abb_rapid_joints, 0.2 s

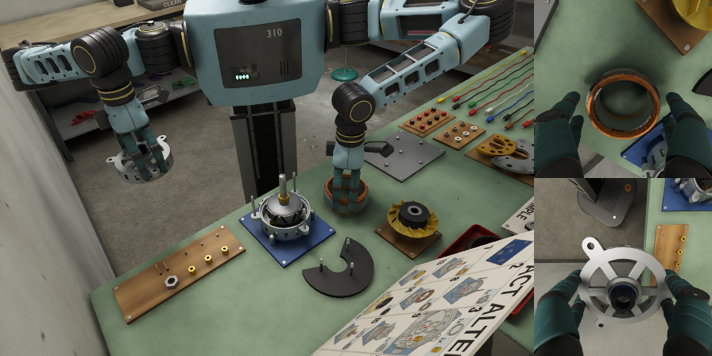R joints 88 85 -68 139 -75 103 -154, 312 -278 201, 0 0 -100, 87 49 0, 101, tips 19 -58 132, 19 59 132, -19 59 132, -19 -59 132. L joints 108 51 -123 135 -95 69 61, 328 158 48, 0 0 -100, 94 -35 0, 112, tips 19 65 132, 19 -64 131, -19 -65 131, -19 65 131. Torso joints 699. Base. Camera 917 -51 611, -76 3 -65, 11 99 -9
T_ROB_R: MoveAbsJ [88.1,84.5,-68.2,138.8,-74.8,103.0,-153.5], vmax, fine, tool0;
T_ROB_R: g_MoveTo 101.4;
T_ROB_R: Set_thumb [19.0,-58.4,131.9];
T_ROB_R: Set_index [18.6,59.2,131.9];
T_ROB_R: Set_middle [-18.6,59.2,131.8];
T_ROB_R: Set_ring [-18.6,-58.7,131.9];
T_ROB_L: MoveAbsJ [108.1,50.9,-123.2,134.8,-95.2,68.7,60.9], vmax, fine, tool0;
T_ROB_L: g_MoveTo 111.7;
T_ROB_L: Set_thumb [18.6,64.7,131.6];
T_ROB_L: Set_index [18.6,-64.2,131.0];
T_ROB_L: Set_middle [-18.6,-64.9,131.5];
T_ROB_L: Set_ring [-18.6,64.8,131.1];
Set_torso [698.9];
Set_base [0.0,0.0,0.0];

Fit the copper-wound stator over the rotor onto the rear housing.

T_ROB_R: MoveAbsJ [88.2,84.5,-68.1,138.8,-74.7,103.1,-153.5], vmax, fine, tool0;
T_ROB_R: g_MoveTo 86.4;
T_ROB_R: Set_thumb [17.6,-29.0,133.9];
T_ROB_R: Set_index [20.6,11.2,130.9];
T_ROB_R: Set_middle [-16.6,12.2,130.8];
T_ROB_R: Set_ring [-16.6,-13.7,130.9];
T_ROB_L: MoveAbsJ [106.8,50.4,-124.0,134.2,-97.2,67.6,61.4], vmax, fine, tool0;
T_ROB_L: g_MoveTo 90.8;
T_ROB_L: Set_thumb [18.6,54.3,131.3];
T_ROB_L: Set_index [18.6,-52.7,131.7];
T_ROB_L: Set_middle [-18.6,-54.3,131.3];
T_ROB_L: Set_ring [-18.6,53.3,131.8];
Set_base [0.0,-0.2,0.0];
